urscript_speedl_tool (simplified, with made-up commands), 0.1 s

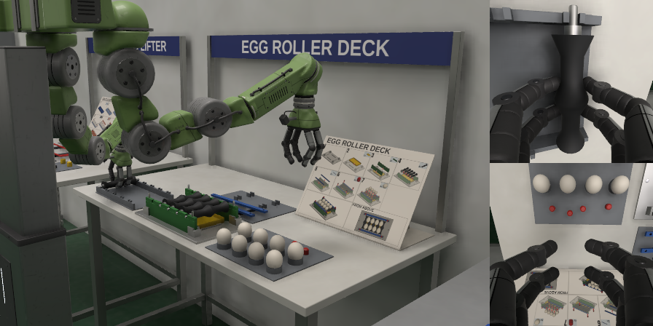R 164 323 1418, 0 100 0, -68 0 73, 30, tips 18 -23 146, 18 23 147, -18 23 147, -18 -23 147. L -507 551 1998, -17 97 20, -63 -26 73, 21, tips 19 18 146, 18 -19 146, -18 -18 146, -18 18 146. Base. Camera 1434, 0 23 97, 100 0 0

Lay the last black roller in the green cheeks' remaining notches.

right: speedl(in_tool([0.000, 0.000, 0.000, 0.00, 0.00, 0.00]), a=5)
right: rq_move(192)
right: set_thumb([0.000, 0.000, 0.000])
right: set_index([0.000, 0.000, 0.000])
right: set_middle([0.000, 0.000, 0.000])
right: set_ring([0.000, 0.000, 0.000])
left: speedl(in_tool([0.000, 0.006, -0.113, 0.04, 0.03, -0.03]), a=5)
left: rq_move(242)
left: set_thumb([0.000, 0.000, 0.000])
left: set_index([0.000, 0.000, 0.000])
left: set_middle([0.000, 0.000, 0.000])
left: set_ring([0.000, -0.001, -0.011])
set_base([0.000, 0.000, 0.00])
